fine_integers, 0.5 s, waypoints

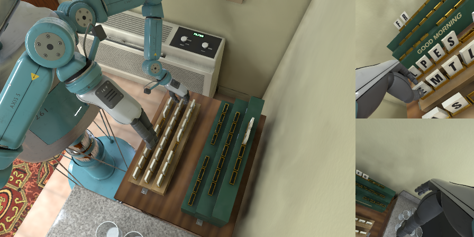R 466 38 636, 0 0 -100, 100 0 0, 96, tips 15 -12 123, 21 106 124, 4 106 125. L 321 404 85, 12 4 -99, -94 -32 -12, 8, tips 16 -31 124, 15 -64 125, 7 -44 74. Base. Camera 699 -92 1148, -28 35 -89, 80 60 -2
46632,3805,63622,-22216,-22212,-7,9600,1501,-1201,12308,2122,10562,12426,403,10631,12533,32149,40391,8540,-24721,17696,-1114,814,1556,-3055,12404,1538,-6374,12521,656,-4363,7439,0,0,0

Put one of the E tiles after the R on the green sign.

46637,3787,63598,-22216,-22206,-8,9600,1500,-1198,12309,2123,10560,12426,403,10630,12534,32137,40330,8007,-24728,17693,-1078,399,1456,-3455,12404,1538,-5974,12521,652,-4369,7456,-10,-9,0
